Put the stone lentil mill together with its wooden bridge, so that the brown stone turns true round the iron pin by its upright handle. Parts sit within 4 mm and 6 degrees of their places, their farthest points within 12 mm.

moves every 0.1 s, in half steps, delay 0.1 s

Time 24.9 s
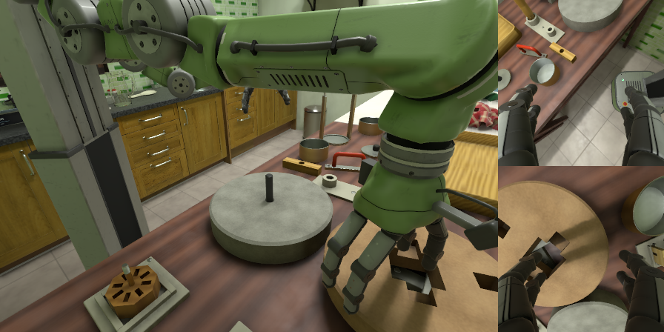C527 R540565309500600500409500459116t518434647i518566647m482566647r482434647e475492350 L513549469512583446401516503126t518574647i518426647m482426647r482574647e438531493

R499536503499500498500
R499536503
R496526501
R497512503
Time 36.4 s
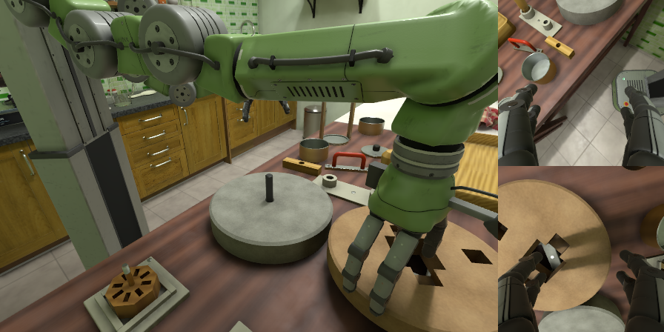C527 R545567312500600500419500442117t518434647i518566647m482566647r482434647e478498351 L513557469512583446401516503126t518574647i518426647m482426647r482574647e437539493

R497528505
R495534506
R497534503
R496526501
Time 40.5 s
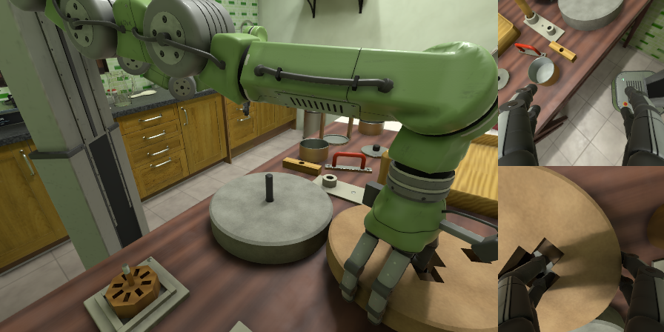C527 R545574312497600498418496442090t517450647i518556647m482556647r482450647e479495351 L514550468512583446401516503126t518574647i518426647m482426647r482574647e437533493

hold
R497464503
R501464502507500489500
R501468502
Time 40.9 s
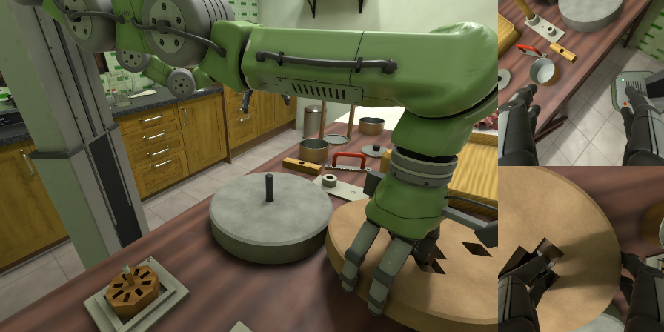C527 R545570312496600497419495442090t517450647i518556647m482556647r482450647e480492352 L514549469512583446401516503126t518574647i518426647m482426647r482574647e437531493

hold
R497476503
R499468503509500487500
R497460503
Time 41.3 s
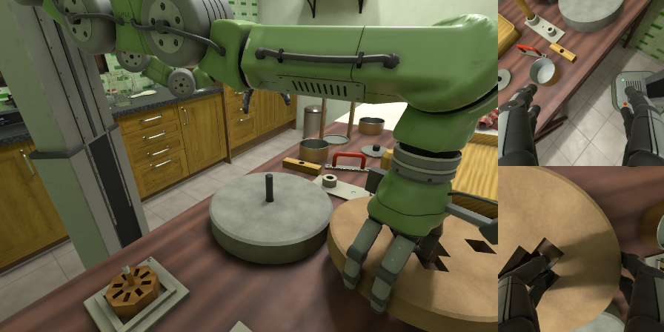C527 R545569312496600498419496442090t517450647i518556647m482556647r482450647e479492352 L514549469512583446401516503126t518574647i518426647m482426647r482574647e437531493

R495450504509500487500
R490436509507496487500
R483424518507492487500
R466424532507484489500
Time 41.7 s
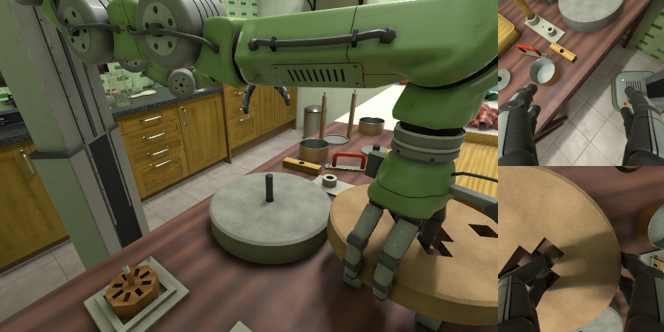C527 R544562313498600499420498441090t517450647i518556647m482556647r482450647e477493352 L514549469512583446401516503126t518574647i518426647m482426647r482574647e437531493

R453422544507478489500
R443430553505474490500
R440436556505472490500
R437446555508470491500
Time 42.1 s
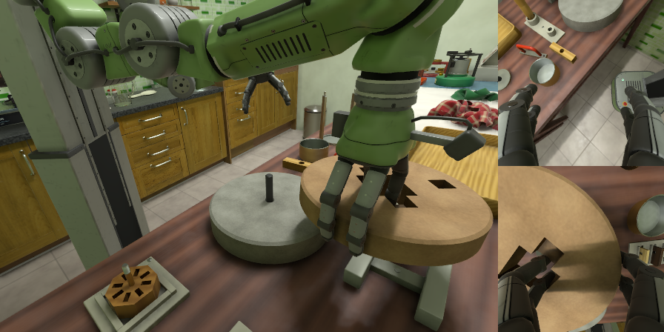C527 R535551321500600498430499429090t517450647i518556647m482556647r482450647e468496359 L514549469512583446401516503126t518574647i518426647m482426647r482574647e437531493

R437450555508470493500
R439454554508472493500
R438458557508472493500
R438462557509470495500e453494531
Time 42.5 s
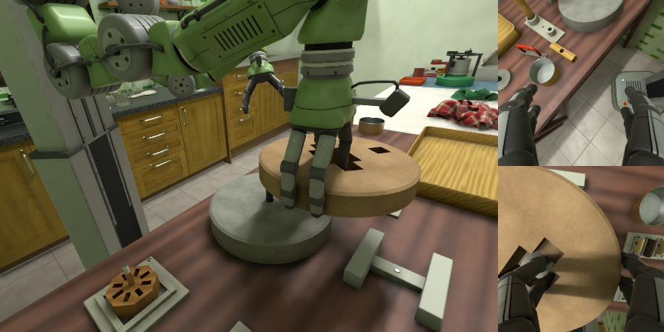C527 R522545332501600498447499415090t517450647i518556647m482556647r482450647e455498367 L514549469512583446401516503126t518574647i518426647m482426647r482574647e437531493

R438466557509470495500e456500528
R439474554509472495500e458510528
R443486551511474495500e463524522
R452506542511480495500e470530518
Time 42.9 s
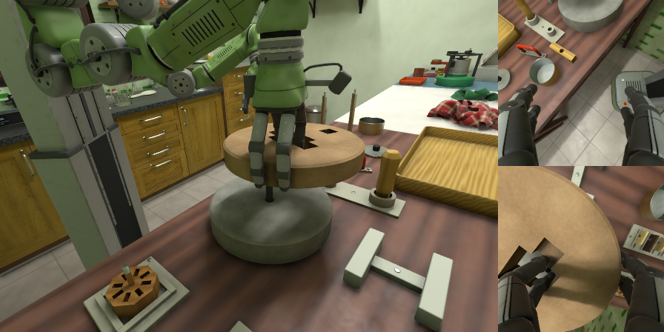C527 R510542343502600497466498406090t517450647i518556647m482556647r482450647e443500375 L514549469512583446401516503126t518574647i518426647m482426647r482574647e437531492

R466522532511486496500e478544511 Le504498501
R479524519510492497500e493522504
R490516509
R495504504511500496500e509496495
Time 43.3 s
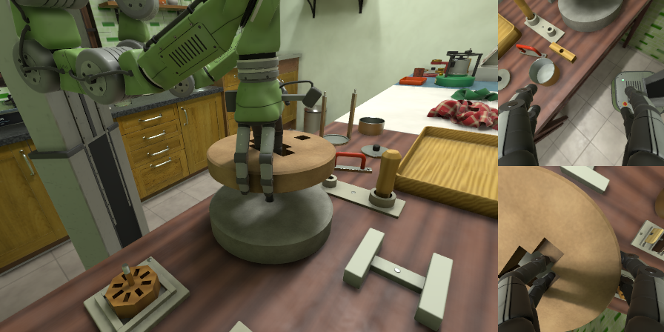C527 R505549348502600497476498403090t517450647i518556647m482556647r482450647e436509379 L514549469512583446401516503126t518574647i518426647m482426647r482574647e437530492

R495496504514500498500
R495486504
hold
R494484506512502498500
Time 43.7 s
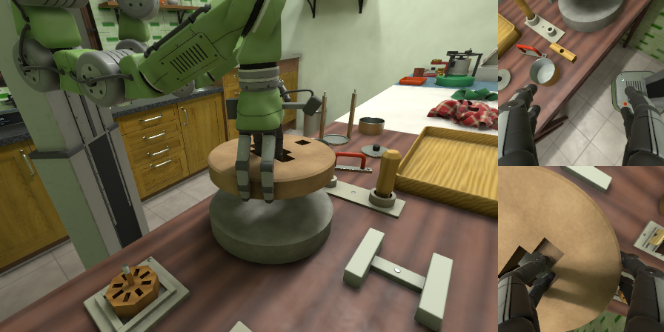C527 R505551348502600498476499403090t517450647i518556647m482556647r482450647e435511379 L514549469512583446401516503126t518574647i518426647m482426647r482574647e437530492

R495484504513500500500
hold
R497482503512500498500
hold
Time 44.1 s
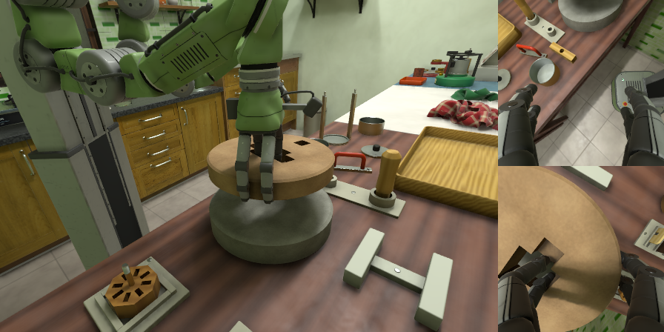C527 R505551348501600499476499403090t517450647i518556647m482556647r482450647e436510379 L514549469512583446401516503126t518574647i518426647m482426647r482574647e437530492

hold
R495482506511500496500
hold
R495486504
R494490502513500496500
R494498502515500495500
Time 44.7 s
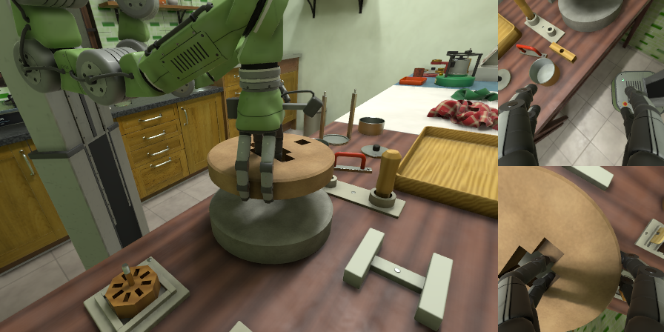C527 R505551348501600500475500403090t517450647i518556647m482556647r482450647e436510379 L514549469512583446401516503126t518574647i518426647m482426647r482574647e437530492

R494506502517500495500
R492518502515500495500
R495528504
R495534506
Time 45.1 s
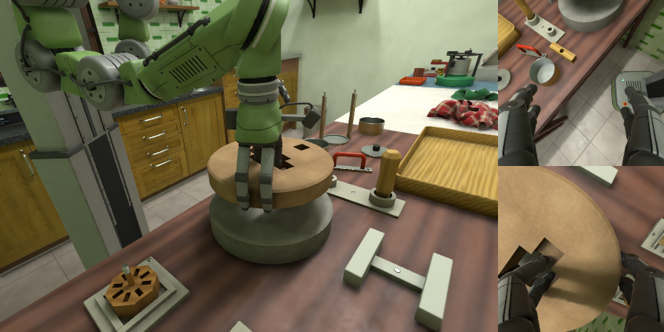C527 R504556348502600503476504403090t517450647i518556647m482556647r482450647e435513378 L514549469512583446401516503126t518574647i518426647m482426647r482574647e437530492

R495534506511500496500
R497530503
R495526504
R495514504
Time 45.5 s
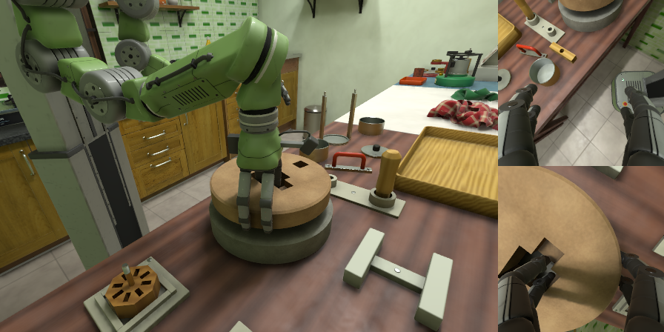C527 R504567348502600504476504403090t517450647i518556647m482556647r482450647e434519379 L514549469512583446401516503126t518574647i518426647m482426647r482574647e437530492

R495504504
R497494503
R495490504
hold
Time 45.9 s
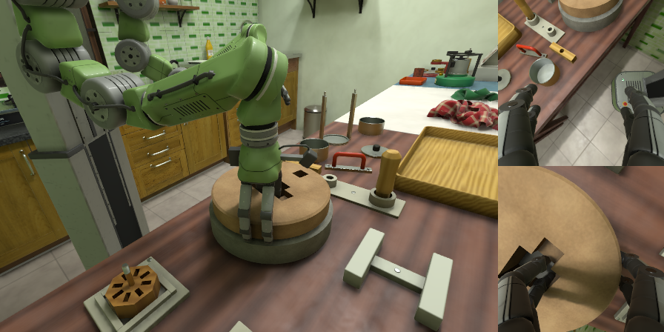C527 R504571348503600503476504403090t517450647i518556647m482556647r482450647e434521379 L514549469512583446401516503126t518574647i518426647m482426647r482574647e437530492

R495492504
hold
hold
R497504503500500500500t501520499i500467499m500467499r500532496
Rt500506500i500490501m500490501r500509500
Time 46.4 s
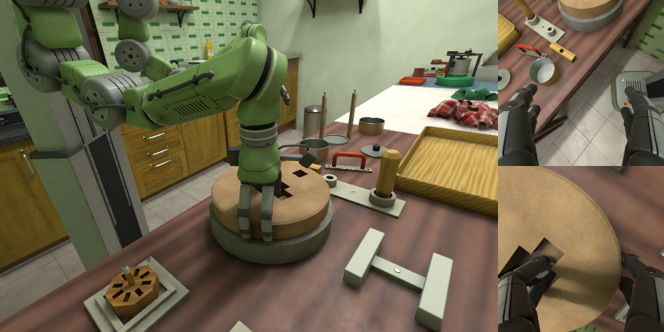C527 R504571348503600503476503403090t517450647i518556647m482556647r482450647e434521379 L514549469512583446401516503126t518574647i518426647m482426647r482574647e437530492

Rt500499500i500501500m500501500r500499500
Rt500499500i500501500m500501500r500499500
Rt500498500i500502500m500501500r500498500
Rt500498500i500502500m500501500r500498500
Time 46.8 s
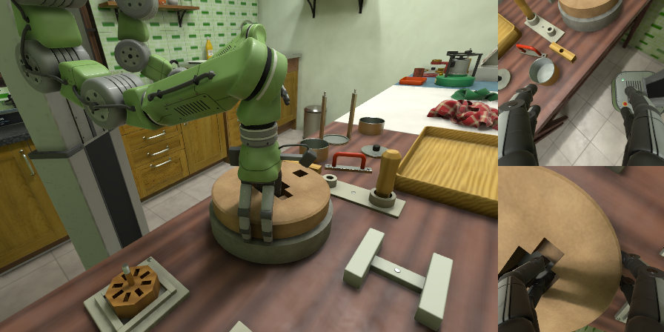C527 R504572348503600502476503403094t516448647i518558647m482558647r482448647e434522379 L513549469512583446401516503126t518574647i518426647m482426647r482574647e437530492

Rt501491500i500506500m500506500r500493500
Rt502486500i500511500m500513500r500486500
Rm500515499r500486499
Ri500508499r500492499
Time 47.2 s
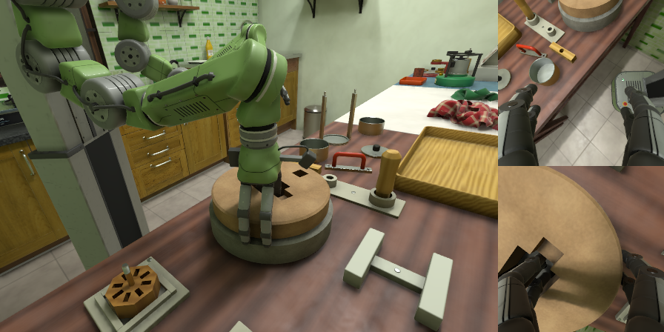C527 R504572348502600503476504403113t517437647i518566647m482567647r482438648e434522379 L513549469512583446401516503126t518574647i518426647m482426647r482574647e437530492

Ri500502500m500499500
R498498501i500498500m500495501r500501500
Rt500501500i500496500m500493501
Ri500496500m500496500
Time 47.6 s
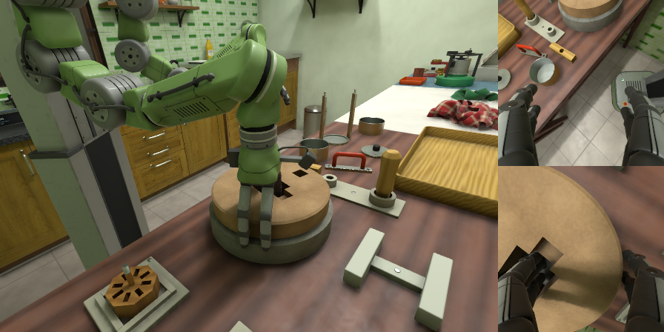C527 R504572348502600503476504403120t518433647i518569647m482570647r482433647e434522379 L513549469512583446401516503126t518574647i518426647m482426647r482574647e437530492

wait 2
R498496501
R498492501
R498486501
R498474501
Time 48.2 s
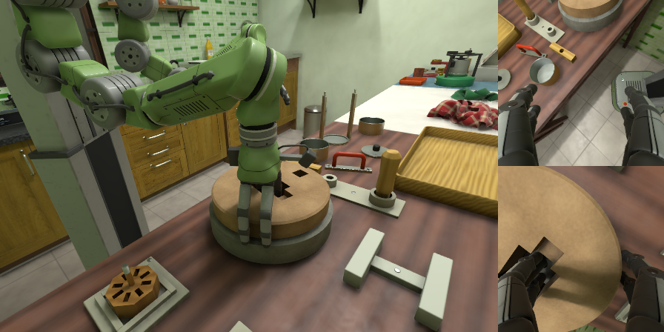C527 R504571348503600503476504403116t518434647i518566647m482566647r482434647e434521379 L513549469512583446401516503126t518574647i518426647m482426647r482574647e437530492

R498464501
R498460501
R496464501
R498474501
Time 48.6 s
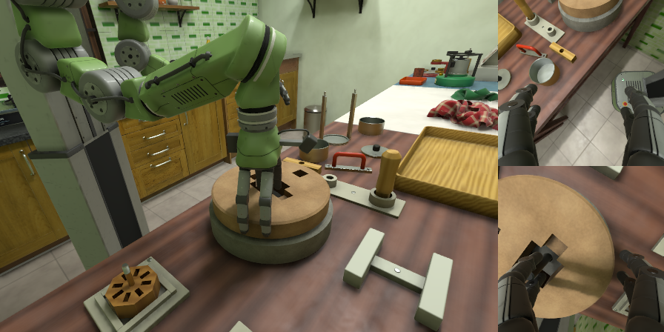C527 R504564348503600503476504403116t518434647i518566647m482566647r482434647e434518379 L513549469512583446401516503126t518574647i518426647m482426647r482574647e437530492

R498484501
hold
hold
R498498501
hold
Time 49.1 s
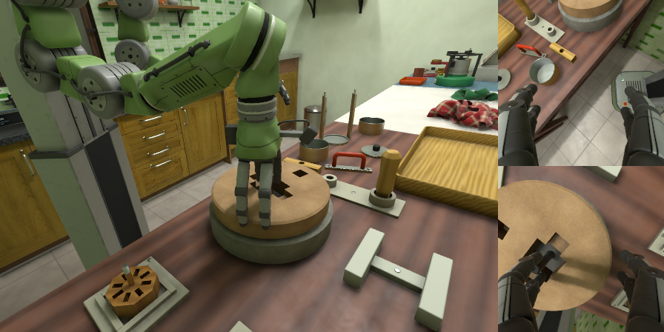C527 R504561348502600503476504403116t518434647i518566647m482566647r482434647e434517379 L513549469512583446401516503126t518574647i518426647m482426647r482574647e437530492

hold
R499498498
hold
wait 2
R496494501t500501500i500497500m500497500r500503500
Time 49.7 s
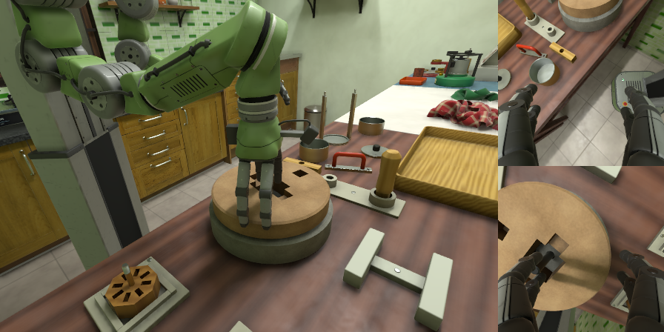C527 R504561348502600503476504403116t518434647i518566647m482566647r482434647e435516378 L513549469512583446401516503126t518574647i518426647m482426647r482574647e437530492

R497488503t500507500i500491500m500491500r500509500
R499474503t500510500i500488500m500488500r500512500
R502458508499502498500t500510500i500488500m500488500r500511500
R510446526499504496500t500507500i500488500m500488500r500511500
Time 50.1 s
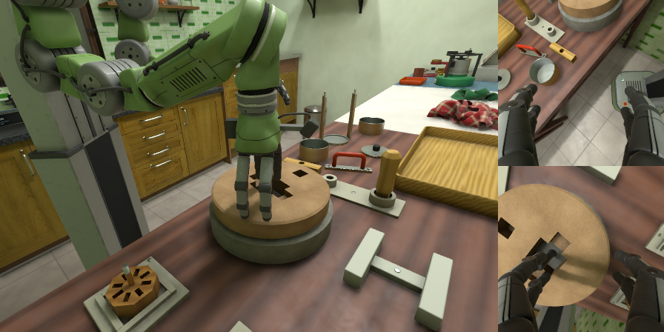C527 R504558348503600503476504403099t518442647i518557647m482557647r482443647e435515378 L513549469512583446401516503126t518574647i518426647m482426647r482574647e437530492

R518446551496508493500t500505500i500488500m500488500r500512500
R527460575493512490500t500505500i500488500m500488500r500512500
R532480591491514486500t500506500i500488500m500488500r500512500
R536496598491514484500t500508500i500488500m500488500r500512500
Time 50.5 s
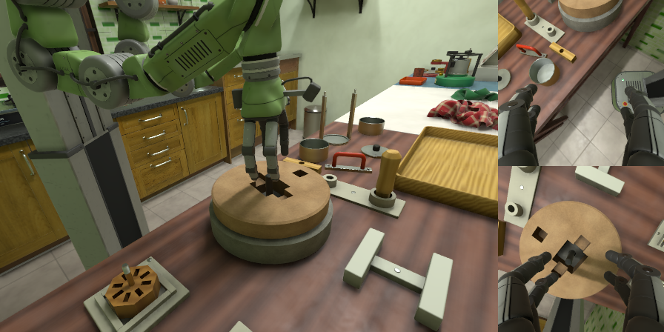C527 R509548360509600499469502405078t518449647i518543647m482543647r482456647e435512382 L513549469512583446401516503126t518574647i518426647m482426647r482574647e437530492

R538508597493516483500t500509500i500488500m500488500r500512500
R538514597493516485500t500509500i500489500m500489500r500511500
R538518597493514485500t500509500i500495500m500495500r500505500
R538518597493514483500t500511500i500496500m500496500r500505500
